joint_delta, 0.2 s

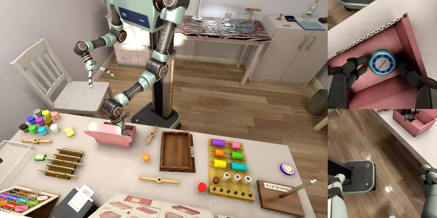R joints -12 12 111 52 -93 9, 351 -137 137, 0 64 -77, 100 -1 0, 126, tips 0 -85 139, 12 84 140, -12 84 141. L joints 19 -1 66 -1 -85 -89, 519 231 30, 0 0 -100, -1 100 0, 64, tips 0 41 146, 12 -40 147, -12 -40 147. Torso joints 805. Base. Camera 756 735 817, -52 -42 -74, -64 77 1

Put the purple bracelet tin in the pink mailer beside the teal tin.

Rt500500500i500500500m500500500 L491500571500437499501t500500500i500500500m500500500 B500500500
